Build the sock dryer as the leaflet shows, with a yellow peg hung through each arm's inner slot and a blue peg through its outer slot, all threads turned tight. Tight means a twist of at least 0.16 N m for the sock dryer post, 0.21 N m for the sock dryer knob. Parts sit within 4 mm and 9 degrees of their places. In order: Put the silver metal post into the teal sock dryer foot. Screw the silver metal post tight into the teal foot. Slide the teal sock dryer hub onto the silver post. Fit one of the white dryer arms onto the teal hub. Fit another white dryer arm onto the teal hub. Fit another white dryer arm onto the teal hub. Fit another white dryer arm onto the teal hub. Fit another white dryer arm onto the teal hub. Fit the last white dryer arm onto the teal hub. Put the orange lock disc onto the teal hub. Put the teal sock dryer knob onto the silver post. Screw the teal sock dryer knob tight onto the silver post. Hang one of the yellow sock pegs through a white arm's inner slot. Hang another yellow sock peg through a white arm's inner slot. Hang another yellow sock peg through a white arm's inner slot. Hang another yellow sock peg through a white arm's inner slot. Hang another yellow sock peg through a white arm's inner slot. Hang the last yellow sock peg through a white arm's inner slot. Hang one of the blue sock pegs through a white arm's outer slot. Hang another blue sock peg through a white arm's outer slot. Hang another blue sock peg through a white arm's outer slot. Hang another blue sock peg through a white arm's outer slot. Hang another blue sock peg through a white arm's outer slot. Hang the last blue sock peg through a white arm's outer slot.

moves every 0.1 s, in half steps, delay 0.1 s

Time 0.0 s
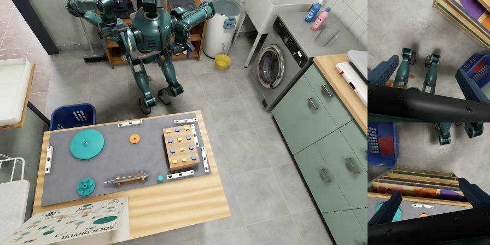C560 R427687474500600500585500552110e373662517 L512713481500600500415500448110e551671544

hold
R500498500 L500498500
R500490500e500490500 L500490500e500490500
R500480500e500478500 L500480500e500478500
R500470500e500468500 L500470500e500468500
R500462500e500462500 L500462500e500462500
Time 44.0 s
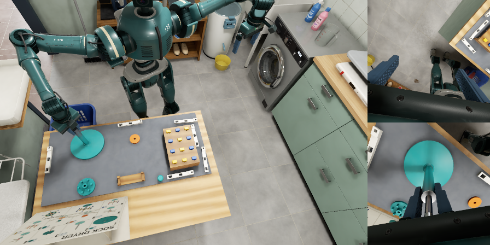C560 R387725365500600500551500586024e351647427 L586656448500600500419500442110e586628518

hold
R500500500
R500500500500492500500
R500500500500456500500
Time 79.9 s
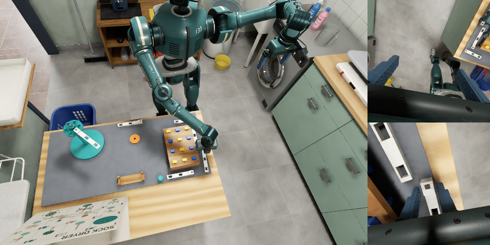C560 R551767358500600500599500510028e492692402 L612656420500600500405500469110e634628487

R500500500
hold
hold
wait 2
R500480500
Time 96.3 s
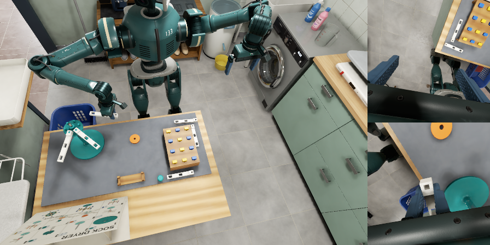C560 R424729391497600500491500400019e356671420 L575656409500600500404500472110e599628476

R409418468498528501500
R409426468498528501500
R408438466499528498500
R410454465499528498500
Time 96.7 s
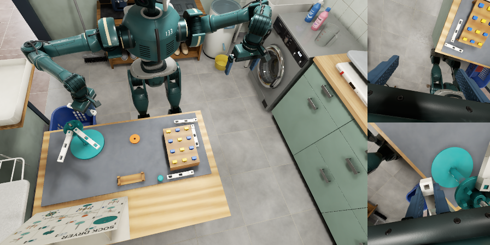C560 R403710383497600501470500405019e350664433 L575656409500600500404500472110e599628476

R411472467499526498500
R419496470498524496500
R429518473497522497500
R447528481498516501500
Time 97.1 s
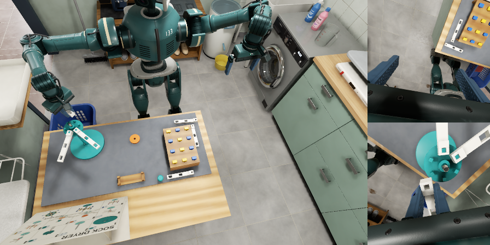C560 R384704375500600501451501413019e347662440 L575656409500600500404500472110e599628476

R467528488500510500500
R484516493500506500500
R495506498
hold
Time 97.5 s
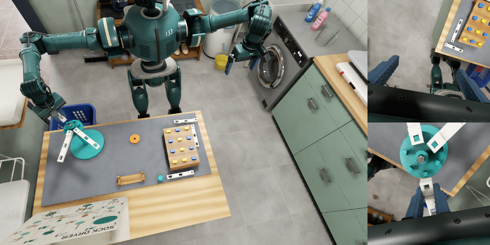C560 R376709372501600500443501418019e347661442 L575656409500600500404500472110e599628476

hold
hold
R506500498
R509502496
R509504494
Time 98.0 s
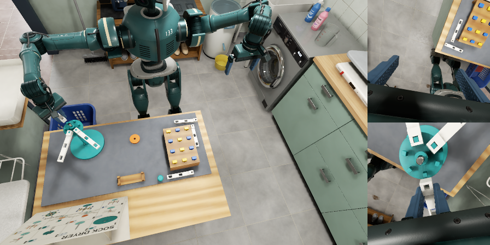C560 R376709372501600500443500418019e347661441 L575656409500600500404500472110e599628476

R509504494
R511504495
R509504496
R505506496
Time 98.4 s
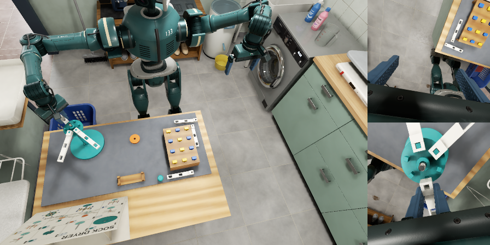C560 R378710371501600500443500418019e347662440 L575656409500600500404500472110e599628476

R502510499
R500512500
R498510501
R500510500
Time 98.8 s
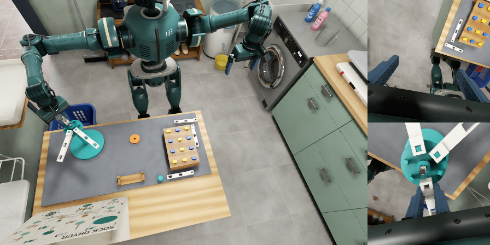C560 R379712371501600500443500418019e348662439 L575656409500600500404500472110e599628476

R500516500
R500500500
hold
hold
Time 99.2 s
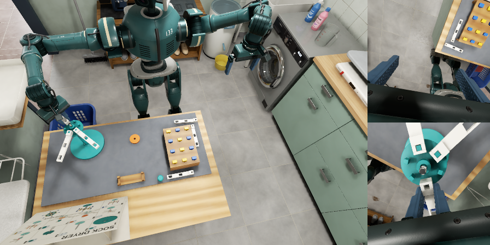C560 R379712371501600500443500418019e347662439 L575656409500600500404500472110e599628476

hold
hold
hold
R498488501
R494478502
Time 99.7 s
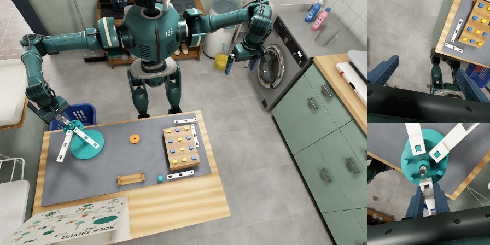C560 R379712371501600500443500418019e348662439 L575656409500600500404500472110e599628476

R488482507
R483492511
R488498507
hold
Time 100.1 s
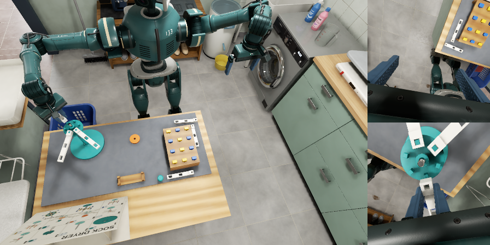C560 R376709372501600500443500418019e347661441 L575656409500600500404500472110e599628476

hold
R500500500
hold
R504502498
R507504495
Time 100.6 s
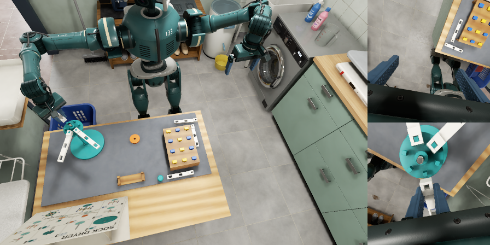C560 R376709372501600500443500418019e347661442 L575656409500600500404500472110e599628476

R509506494
R509506494
R509504494
R509504494
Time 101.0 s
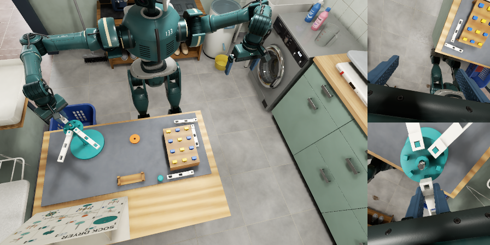C560 R378710371501600500443500418019e347662440 L575656409500600500404500472110e599628476

R506508498
R500512500
R498512501
R500510500
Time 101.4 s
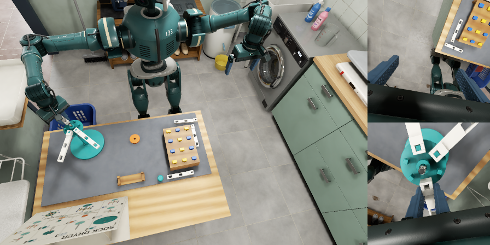C560 R378712371501600500443500418019e348662439 L575656409500600500404500472110e599628476

R500512500
R500500500
hold
hold
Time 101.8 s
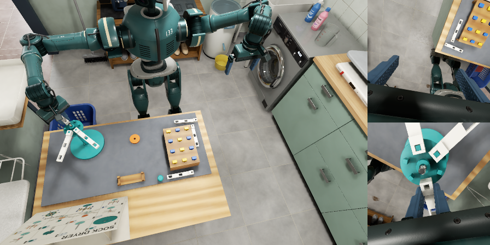C560 R378712371501600500443500418019e347662439 L575656409500600500404500472110e599628476

hold
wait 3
R500502500
R500504500
R500506500
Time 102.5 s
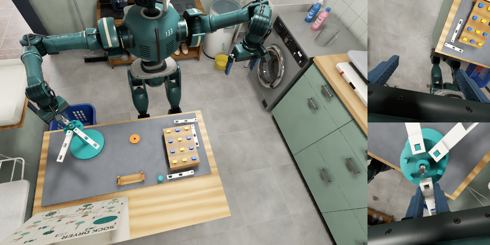C560 R378712371501600500443500418019e347662439 L575656409500600500404500472110e599628476

hold
hold
hold
R502502499
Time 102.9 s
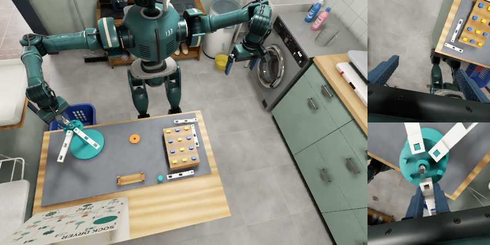C560 R378713371500600500443500418019e347662439 L575656409500600500404500472110e599628476

R502504499
R501504497
R501504497
R502506499
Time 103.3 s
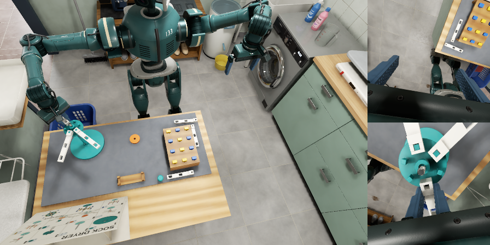C560 R378714371500600500443500418019e348662439 L575656409500600500404500472110e599628476

R502506499
hold
R501504497
hold
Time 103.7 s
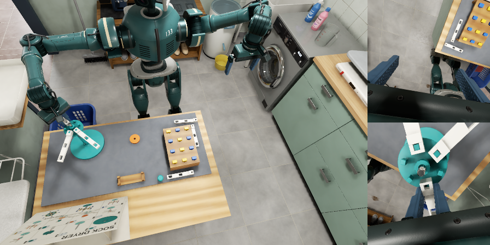C560 R378715371500600500443500418019e347662439 L575656409500600500404500472110e599628476

R502504499
R502506499
hold
R501502497
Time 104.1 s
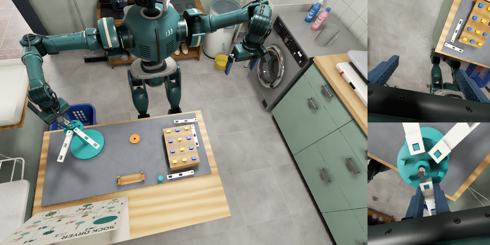C560 R378716371500600500443500418019e347662439 L575656409500600500404500472110e599628476

R501502497
R501504497
R502504499
R502504499
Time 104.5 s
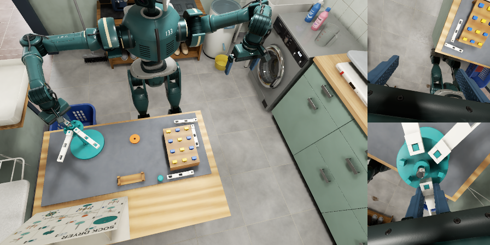C560 R378716371500600500443500418019e347662439 L575656410500600500404500472110e599628476

hold
R502504499500500500500
R501506497
R499506498
hold
R500504500
hold
R499504498
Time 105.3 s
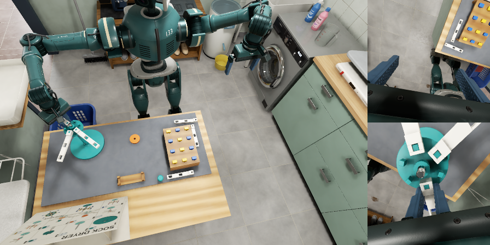C560 R378716371501600500443500418019e347662440 L575656410500600500404500472110e599628476

R500506500
hold
R502504499
R501504497
hold
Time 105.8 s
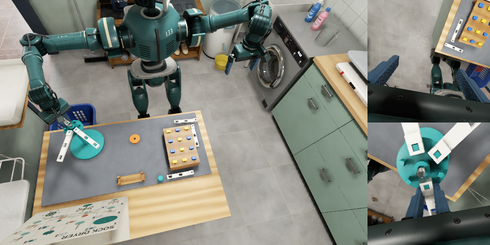C560 R378716371500600500443500418019e347662440 L575656410500600500404500472110e599628476

R500506496
R498506496
R497504499
hold
hold
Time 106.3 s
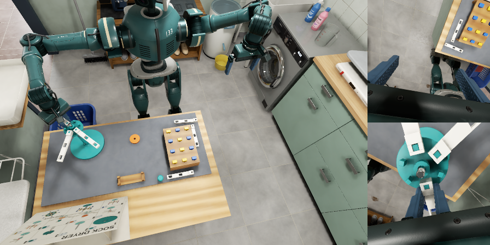C560 R378716371501600500443500418019e347662440 L575656410500600500404500472110e599628476

R498506501
R499506503
R501504502
hold
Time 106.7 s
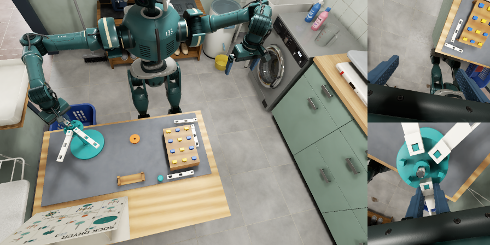C560 R378716371501600499443500418019e347662440 L575656409500600500404500472110e599628476

R503506503
R504506500
hold
R504504498
R506506498
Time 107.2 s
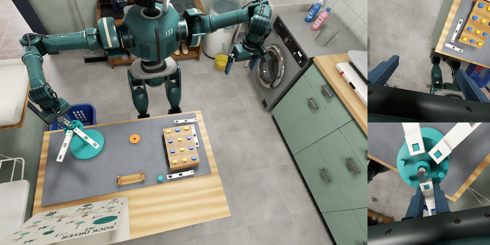C560 R378716371500600499443500418019e347662440 L575656410500600500404500472110e599628476

R505506496
R504504494
R503504492
hold
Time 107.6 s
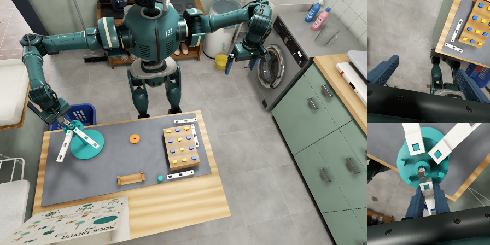C560 R378716371500600500443500418019e348662439 L575656410500600500404500472110e599628476

R503506490
R501504493
R500504496
R499504498498498501500
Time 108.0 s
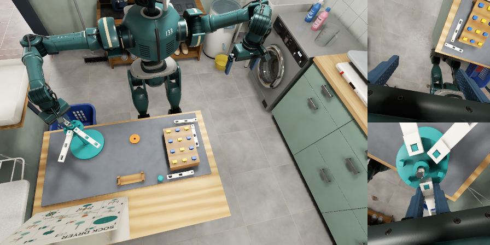C560 R378716370500600501443501418019e348662439 L575656410500600500404500472110e599628476

R500504500498496501500
R499504503500496500500
R499506503
hold
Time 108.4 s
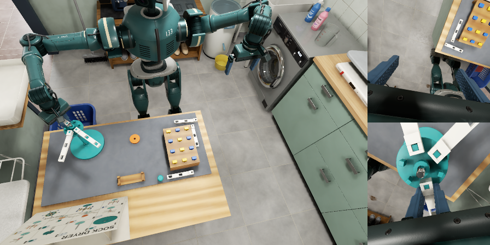C560 R378716370500600500445500416019e347662440 L575656410500600500404500472110e599628476

R499504503
hold
R496506502
hold
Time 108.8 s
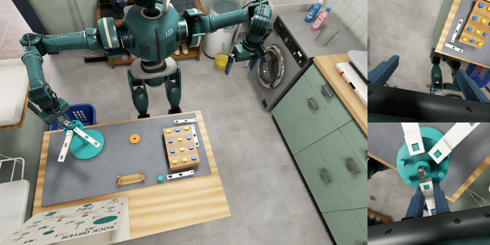C560 R378716371500600499445500416019e347662440 L575656409500600500404500472110e599628476

R497504503
hold
R499506503
hold
R498508501
hold
R497506503
R495506504
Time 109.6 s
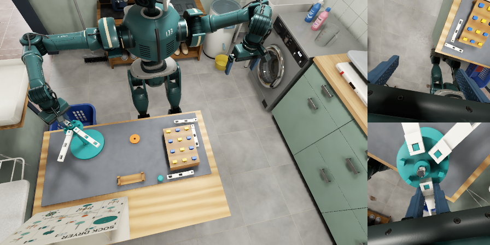C560 R378716371501600499445500416019e347662440 L575656410500600500404500472110e599628476

R493506505
R494506507
R495506509
R496506510
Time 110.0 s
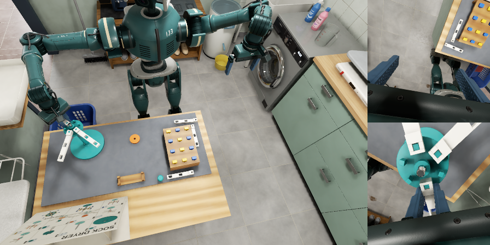C560 R378716371501600499446500416019e347661441 L575656409500600500404500472110e599628476

R494506511
R494506511
R497508508503500501500
R498506505
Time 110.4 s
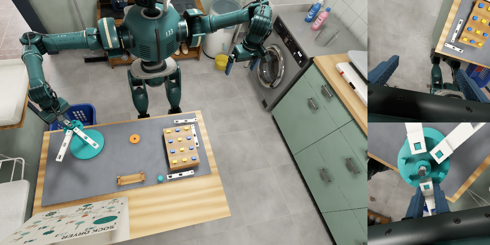C560 R378716371501600498445499416019e347661441 L575656409500600500404500472110e599628476

R499504503503502501500
R498502501503504501500
R499500498
R499500498500502500500
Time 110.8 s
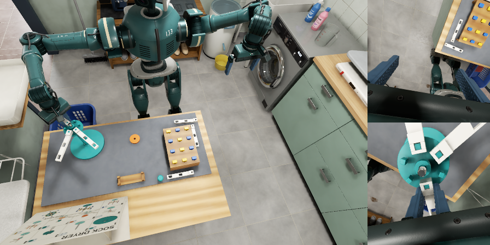C560 R378716371501600499444500417019e347661441 L575656409500600500404500472110e599628476

R499502498
R499504498
hold
R505504496
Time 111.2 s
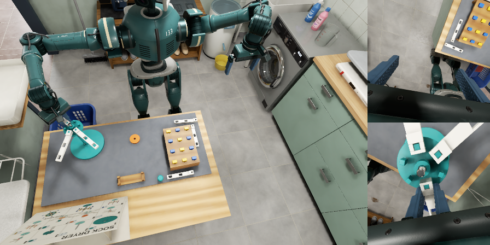C560 R378716371501600499443500418019e347662440 L575656410500600500404500472110e599628476

R509506494
R508506493
R508506493500500500500
R507504491
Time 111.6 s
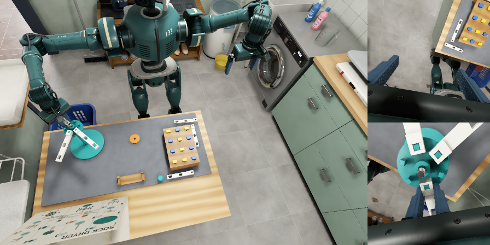C560 R378716371501600499443500418019e347662440 L574656410500600500404500473110e598628476

R506504493
R503504497
R503504497499500498500
R502502499
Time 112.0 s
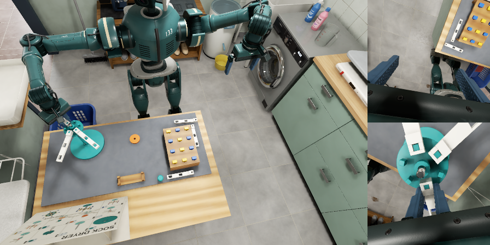C560 R378716371500600500443500418019e347662439 L575656410500600500404500472110e599628476

R502500499500498500500
R500498500
R499500503499498498500
R499502503
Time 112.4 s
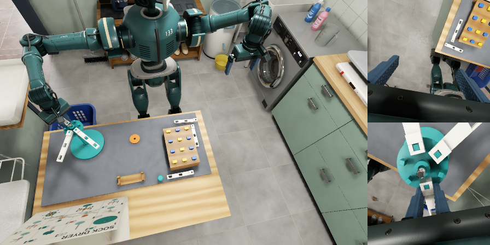C560 R378716371500600500443500418019e347662440 L575656409500600500404500472110e599628476

R498504501
R500506500
R500506500
R498506501501500502500
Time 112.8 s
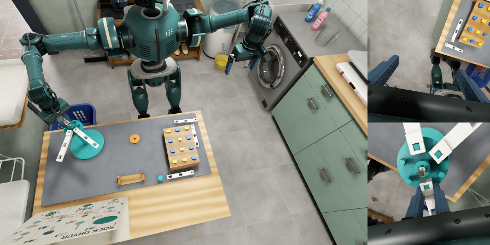C560 R378716371501600499444500417019e347662440 L575656410500600500404500472110e599628476

hold
hold
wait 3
R497506508
R497506510
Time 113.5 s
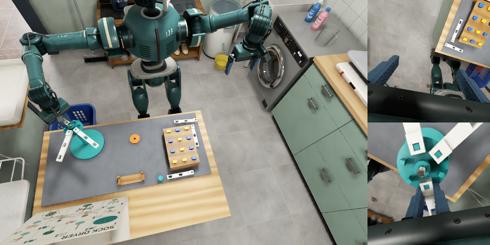C560 R378716371501600499444500417019e347661440 L575656410500600500404500472110e599628476

R498506505
R498506505
hold
R497506503
hold
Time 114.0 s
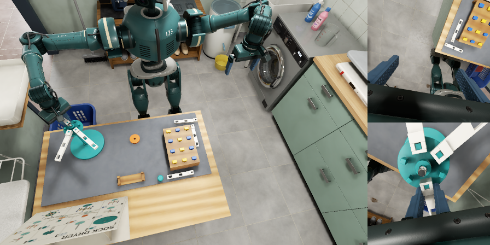C560 R378716371501600499444500417019e347661441 L575656409500600500404500472110e599628476

R496506502
R496506500
R495506498
hold
R492506497
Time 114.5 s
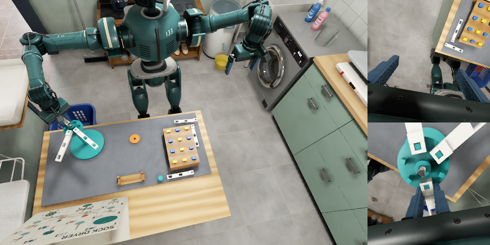C560 R378716371501600499444500417019e347661441 L575656410500600500404500472110e599628476

hold
R494506496
R492506497
R491506499
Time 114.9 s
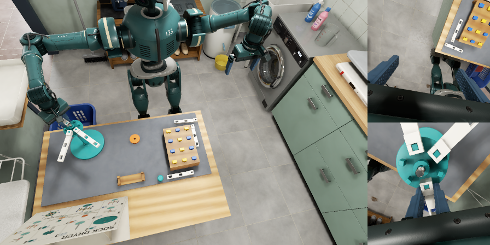C560 R378716371501600499444500417019e347662440 L575656410500600500404500472110e599628476

hold
R489506500
R488506503
R486506503
R485504506
R489502505502500504500
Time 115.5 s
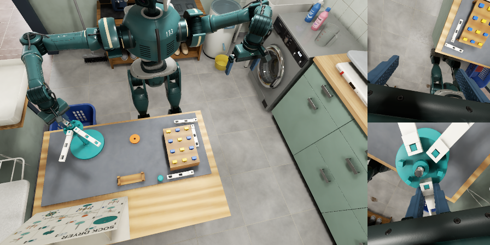C560 R378716370502600499445500417019e347661441 L575656409500600500404500472110e599628476

R491500504502498504500
R494498502
R498502501501500502500
R498504501
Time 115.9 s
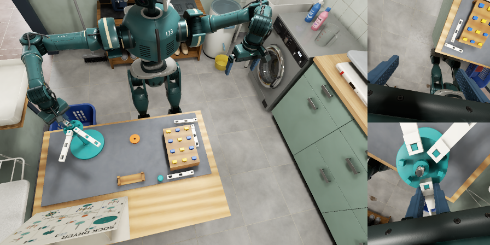C560 R378716371501600499446500416019e347661440 L575656409500600500404500472110e599628476

R498506501500498500500
R498506501
hold
R500506500
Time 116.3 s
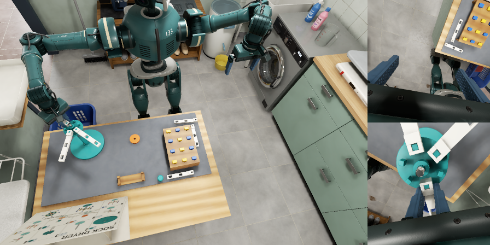C560 R378716370501600499446500416019e347661440 L575656409500600500404500472110e598628476

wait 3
R499504503
R497504503
R498506505503500501500
R499506507
R499506509
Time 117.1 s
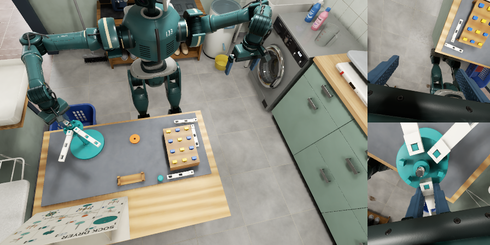C560 R378716371501600499446500416019e347661441 L575656409500600500404500472110e599628476

R497506510
R497506508503500501500
R497506510
R498506512
